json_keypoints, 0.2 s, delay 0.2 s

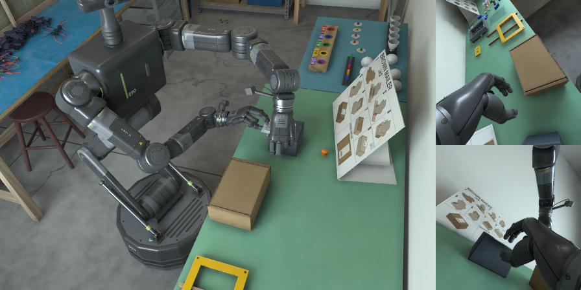R 476 217 877, 87 22 -44, 43 11 90, 26, tips 15 26 124, 23 68 125, 6 68 125, -10 40 66, -22 39 59. L 614 66 964, -9 20 -98, -42 88 22, 36, tips 15 -21 124, 23 -72 125, 6 -72 125, -10 -40 67, -22 -39 60. Base. Camera 1013 -687 1825, -46 54 -70, 81 58 -9
{"right": {"points": [371.6, 190.4, 930.5, 466.0, 214.3, 856.6, 485.9, 219.4, 898.3], "thumb": [15.3, 26.0, 124.4], "index": [23.5, 67.5, 125.0], "middle": [6.5, 67.5, 125.5], "ring": [-9.7, 39.8, 66.0], "little": [-21.6, 38.9, 59.2]}, "left": {"points": [625.4, 41.8, 1081.0, 602.3, 90.1, 970.1, 625.9, 41.0, 957.8], "thumb": [15.0, -21.2, 124.4], "index": [23.4, -72.0, 125.4], "middle": [6.0, -72.1, 125.0], "ring": [-9.9, -40.2, 66.5], "little": [-21.6, -39.2, 59.7]}, "base": [0.0, 0.0, 0.000]}

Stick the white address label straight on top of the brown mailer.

{"right": {"points": [377.4, 191.2, 930.4, 471.9, 215.2, 856.8, 491.5, 220.2, 897.8], "thumb": [15.3, 27.6, 124.4], "index": [23.5, 67.4, 125.5], "middle": [6.4, 66.1, 125.5], "ring": [-9.7, 39.7, 65.9], "little": [-21.4, 38.9, 59.2]}, "left": {"points": [625.1, 41.7, 1081.1, 602.1, 90.1, 970.2, 625.7, 40.9, 957.9], "thumb": [15.1, -21.0, 124.4], "index": [23.9, -72.4, 125.5], "middle": [6.0, -72.8, 125.1], "ring": [-10.8, -40.2, 66.0], "little": [-21.2, -39.2, 59.4]}}
